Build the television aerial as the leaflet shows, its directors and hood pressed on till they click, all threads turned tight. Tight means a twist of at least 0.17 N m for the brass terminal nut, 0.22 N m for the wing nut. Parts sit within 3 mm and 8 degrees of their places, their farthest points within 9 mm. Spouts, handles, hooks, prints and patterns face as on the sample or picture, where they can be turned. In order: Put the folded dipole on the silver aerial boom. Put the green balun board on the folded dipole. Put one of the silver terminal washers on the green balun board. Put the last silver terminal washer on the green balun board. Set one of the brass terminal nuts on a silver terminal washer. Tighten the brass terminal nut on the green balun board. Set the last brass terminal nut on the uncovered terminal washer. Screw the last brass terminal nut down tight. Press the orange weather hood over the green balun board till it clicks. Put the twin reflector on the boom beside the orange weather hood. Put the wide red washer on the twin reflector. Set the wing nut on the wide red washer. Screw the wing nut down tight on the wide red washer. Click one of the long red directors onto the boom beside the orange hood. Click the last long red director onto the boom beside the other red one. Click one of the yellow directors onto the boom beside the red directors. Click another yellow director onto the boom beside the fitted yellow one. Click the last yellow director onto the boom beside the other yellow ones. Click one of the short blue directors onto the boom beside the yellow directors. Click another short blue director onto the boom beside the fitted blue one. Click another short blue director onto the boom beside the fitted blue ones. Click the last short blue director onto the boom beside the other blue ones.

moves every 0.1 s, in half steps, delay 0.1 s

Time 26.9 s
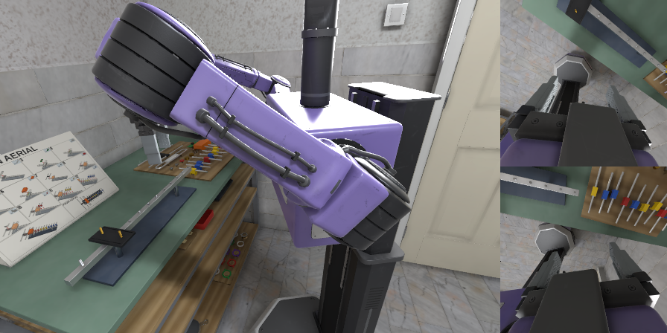C527 R456566482500600500489500599094e528543512 L442560389500600500489500599094e480505314

hold
B500500498
B500500492
B500500483
B500500473
B500500465
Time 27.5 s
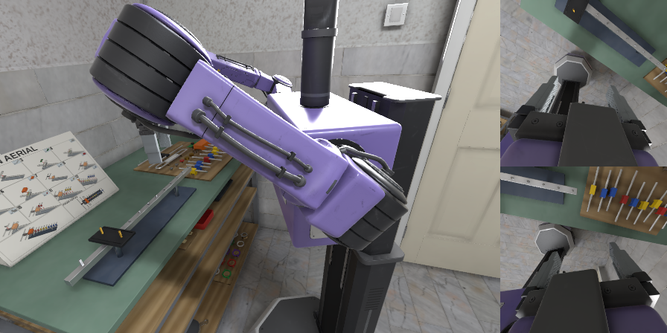C527 R458566483500600500491500600094e530543512 L442560391500600500491500600094e478505315

R503500503 L501500503 B500500457
B500500450
B500500443
B500500437
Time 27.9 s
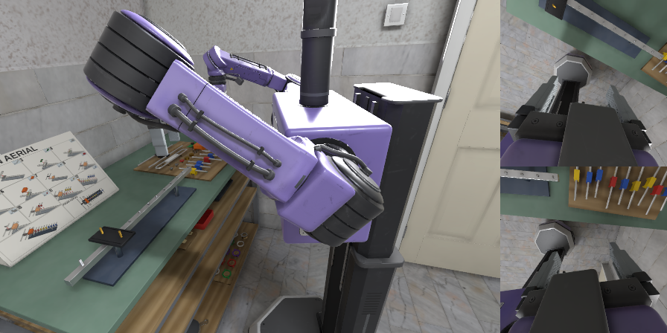C527 R471566493500600500503500600094e546543513 L444560403500600500503500600094e471505324

L502500501 B500500431
B500500426
R503500499 L502500501 B500500421
B500500417
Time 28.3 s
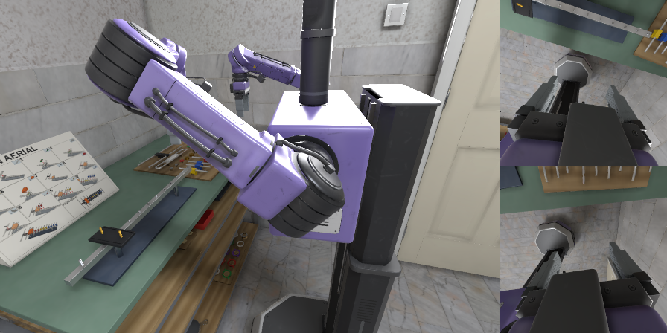C527 R494566506500600500522500598094e571543511 L450560422500600500522500598094e462505339

L502498501 B500500414
B500500413
B500500412
B500500411
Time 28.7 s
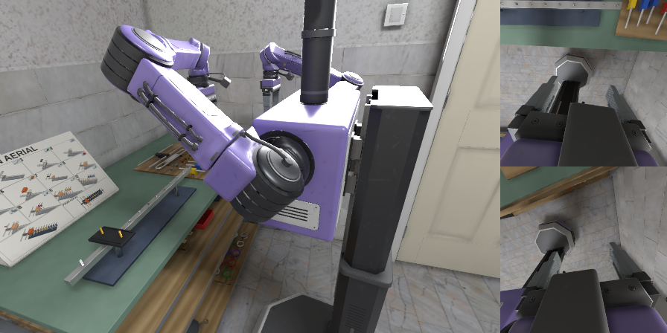C527 R526566515500600500545500589094e602543502 L463560445500600500545500589094e455505361

B500500412
B500500414
B500500416
B500500419
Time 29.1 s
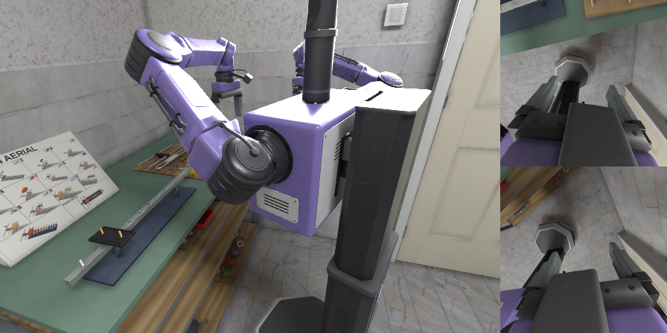C527 R560566516500600500565500576094e631543484 L482560464500600500565500576094e453505385

B500500424
B500500429
L498500499 B500500434
B500500441
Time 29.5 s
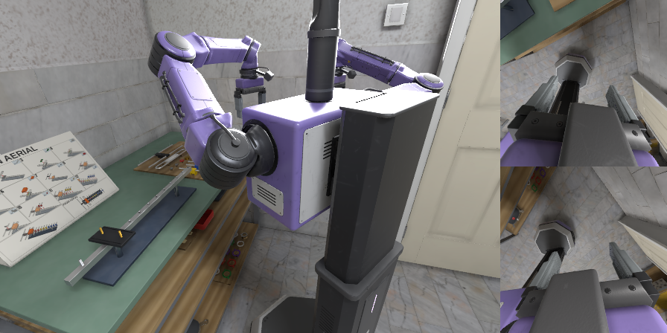C527 R589566511500600500580500559094e651543464 L502560476500600500580500559094e456505405

B500500448
B500500456
R497498501 B500500463
L498500499 B500500471
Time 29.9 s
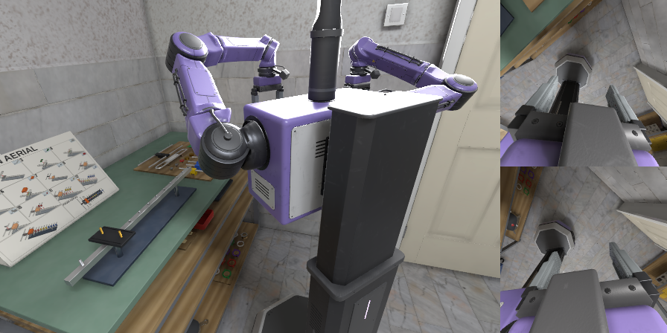C527 R609566503500600500589500546094e663543447 L517560482500600500589500546094e461505419

L496500498 B500500480
R497500501 B500500489
R496500500 B501500494
B505500489
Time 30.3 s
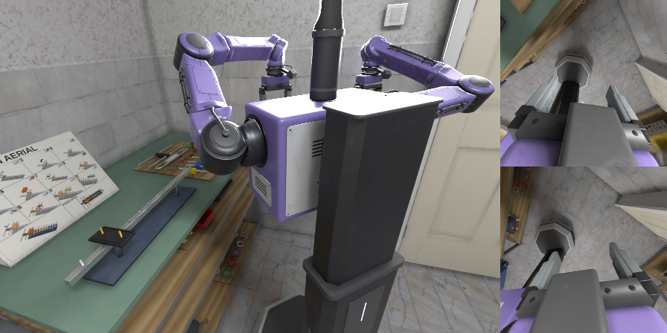C527 R616566499500600500591500541094e667543440 L523560484500600500591500541094e463505424

R497500501 B511500478
R501502503 B518499464
R503502503 B524499451
L503502503 B529498441
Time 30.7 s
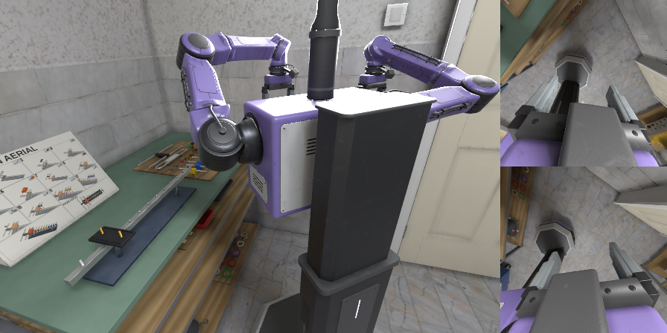C527 R621565498500600500594500535094e669543437 L527560488500600500594500535094e464505433

B534498433
R503500499 B537498426
L502500501 B539497422
B540497418
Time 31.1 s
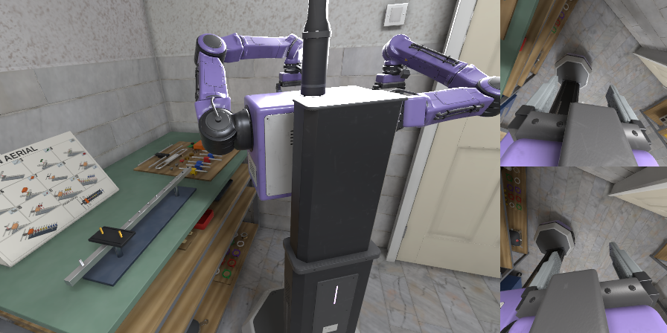C527 R637566495500600500598500518094e673543426 L544560502500600500598500518094e471505460

B541497419
R501500498 B539497422
B537497425
B534498432
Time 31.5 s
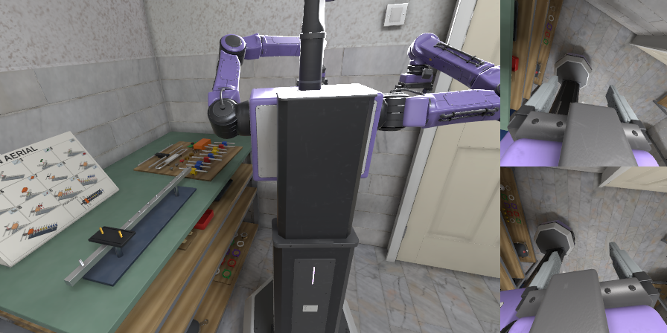C527 R657566487500600500600500494094e675543411 L567560516500600500600500494094e487505491

B530498441
B524498451
B519499461
R498498499 B513499476
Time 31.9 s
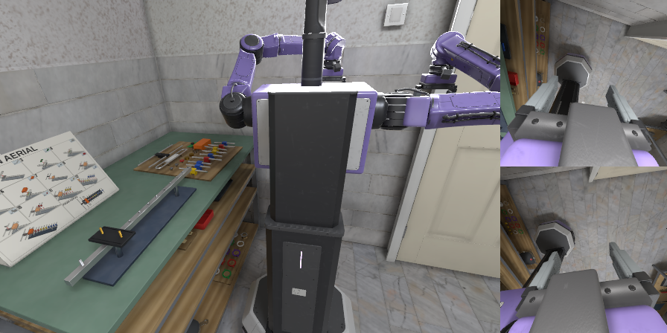C527 R670566478500600500597500477094e674543400 L587560523500600500597500477094e504505512

L496498498 B506499488
R497498503 L496498500
L494498499
hold
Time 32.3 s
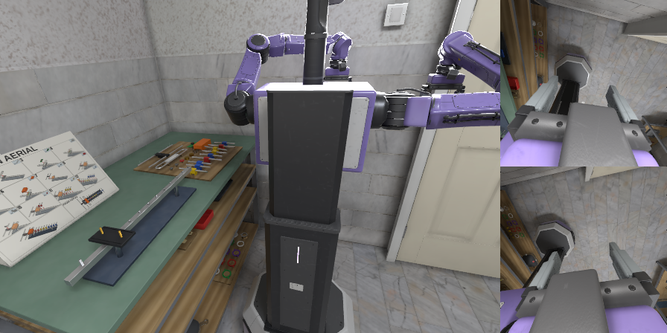C527 R673566476500600500596500473094e674543398 L592560524500600500596500473094e508505517

hold
hold
B500500500
L502502505503502499500
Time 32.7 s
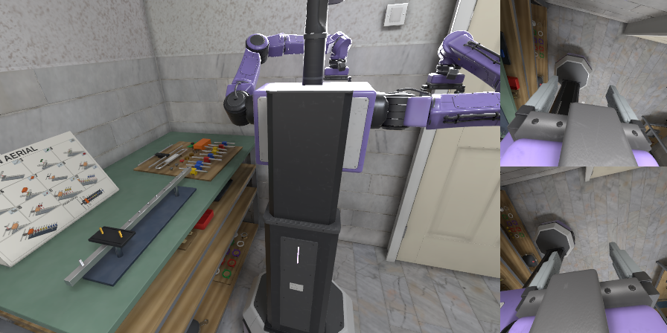C527 R673566476500600500596500472094e674543398 L592560524500600500596500473094e508505517

L508506512510504498500
L516514527520508494500
L525520542532514492500e507492490
L534524555542520488500e508488486
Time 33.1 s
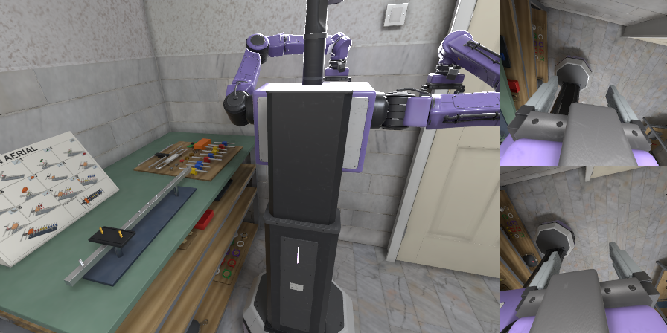C527 R673566476500600500596500473094e674543398 L592561525501600504596500471094e508505516

L545524566552528486500e513484482
L556520571560536483500e513482480
L566516573565546481500e515480476
L577510568570556481500e517480472
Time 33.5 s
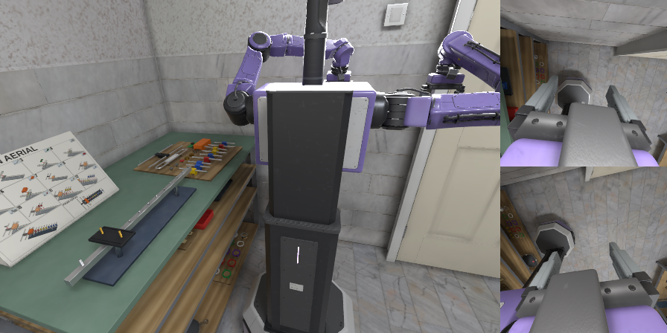C527 R673566476500600500596500473094e674543398 L598564534509596528591503459094e510503514

L585506556572568482500e518478471
L590506534571578484500e519478467
L590510510567588488500e518478464
L580524488560596494500e518478464
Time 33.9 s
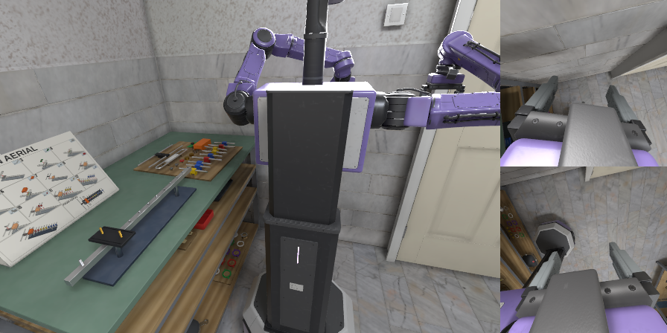C527 R673566476500600500596500473094e674543398 L611566544531578554575515435094e513500510

L554546478551598503500e515478463
L504576491542590514500e509476465
L435608519527576528500e500474467
L362632548511558540500e490472469
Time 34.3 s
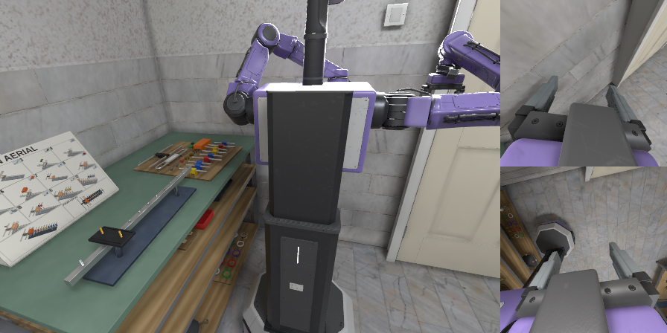C527 R673566476500600500596500473094e674543398 L621571543559562552537538415094e516497504

L300640564493542550500e484472473
L255636561479526556500e480474471
L224620547470512561500e481474469
L207598526463502562500
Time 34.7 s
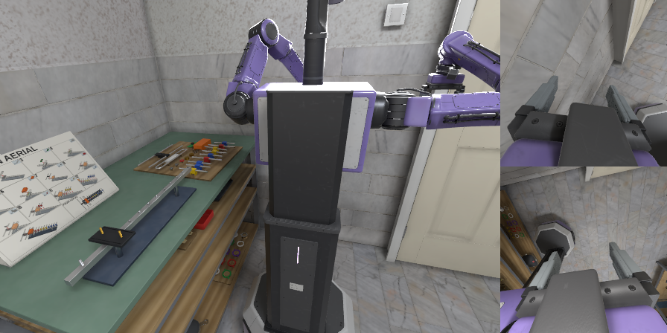C527 R673566476500600500596500473094e674543398 L597592551556574537502544410094e513493501

L207574504461492563500
L220550484459486558500e491478467
L244530468460482554500e494480469
L275514460463480547500e492484474
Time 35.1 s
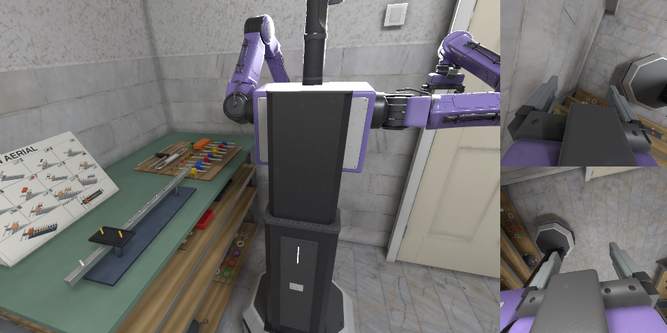C527 R673566476500600500596500473094e674543398 L553606553530593521491524403094e510489496

L311504457469480541500e496488479
L353498460474484532500e499490482
L396494468482488525500e501494487
L439496479489492515500
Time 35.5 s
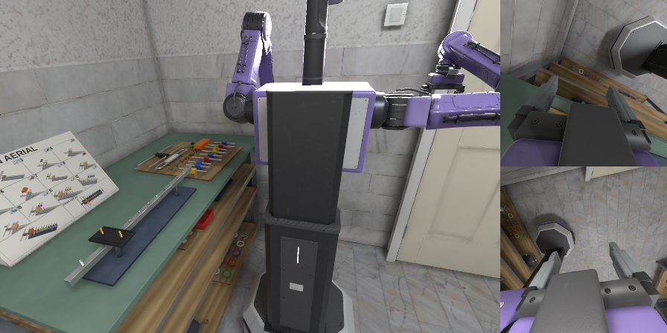C527 R673566476500600500596500473094e674543398 L521607547507600505498505400094e508487493

hold
L490498498498498504500
L498500499
hold
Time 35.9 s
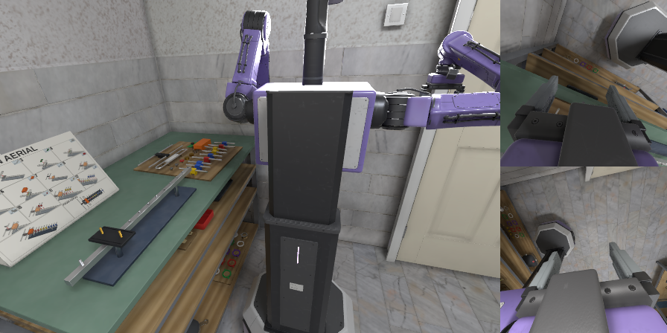C527 R673566476500600500596500473094e674543398 L513607544500600500501500400094e508486492

hold
L482502487500494500460
L455506473500486500460
L414510448500474500467
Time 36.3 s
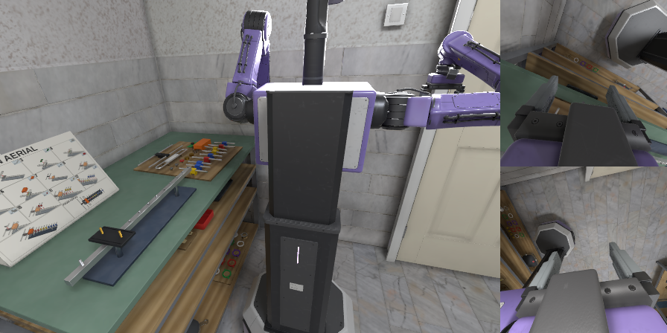C527 R673566476500600500596500473094e674543398 L513607544500600500502500400085e508486492

L379512428500460500500
L350512415500446500500
L333510414500434500500e436482476
L322506433500424500500e436490491
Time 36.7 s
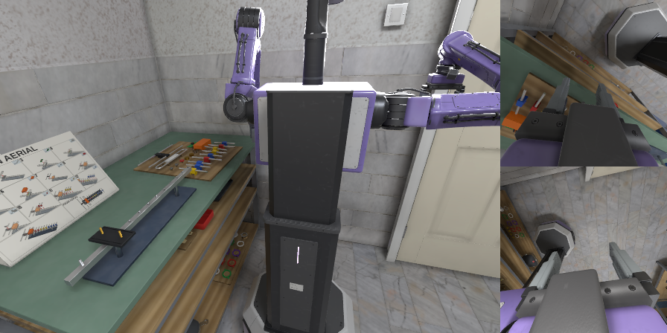C527 R673566476500600500596500473094e674543398 L497608535500600500519500402052e501483489

L314504460500420500500
L308502493499422502500
L302504516499428502500
L300508531498436504500
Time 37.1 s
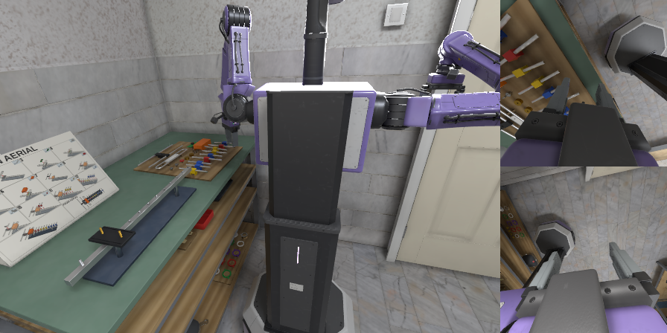C527 R673566475500600500596500473094e674543398 L470609527501600501556500417052e489482489

L299514537498442504500e411546565
L298520534498450504500e407556566
L299524532499454502500
L297528527499460502500
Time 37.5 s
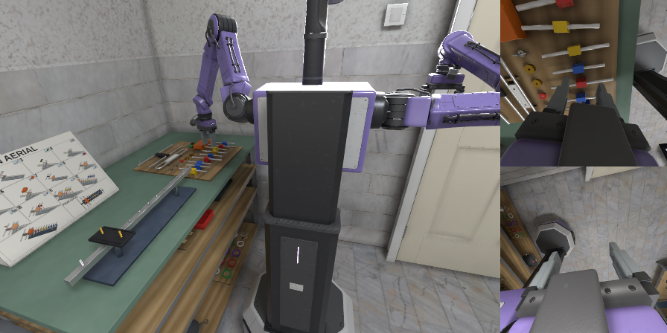C527 R673566476500600500596500473094e674543398 L440611532501600500580499439052e475488497

L299530522501464503500
L310532513500468504500
L330530507500472504500
L363524502501478503500
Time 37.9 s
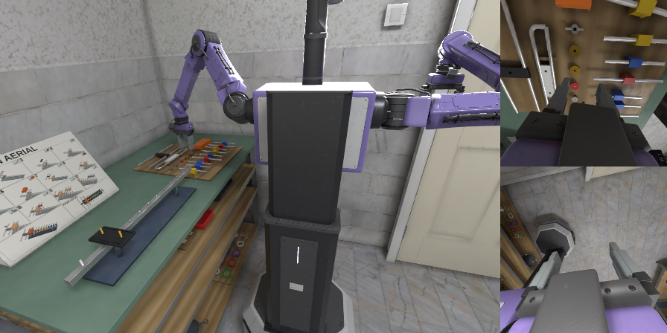C527 R672566476500600500596500473094e674543398 L410615535501600500590499457052e458499504

L399518501501484503500
L438510501
L467504500
hold
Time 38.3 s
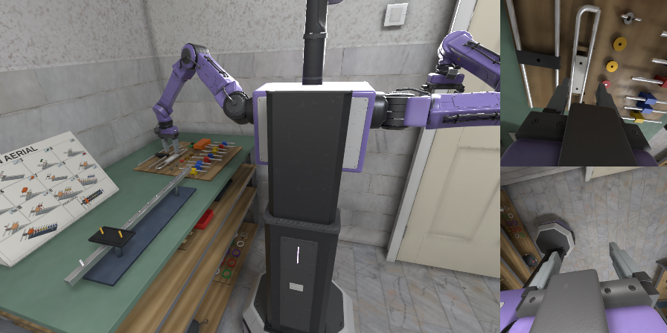C527 R672566476500600500596500473094e674543398 L392619535501600500594499466052e447509505

hold
hold
hold
hold
hold
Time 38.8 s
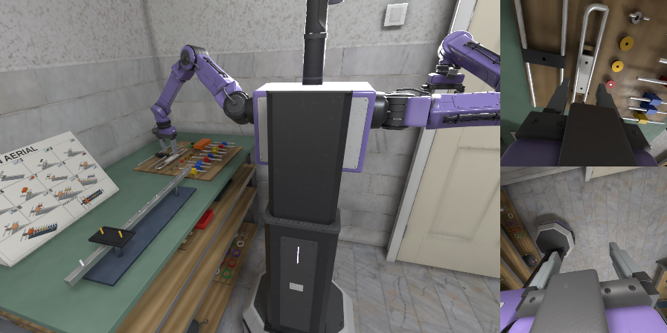C527 R673566476500600500596500473094e674543398 L390619535500600500594500467052e446510505

hold
L500504504500498500500
L501508507
L501518507
L502528505
L501536503e492524512
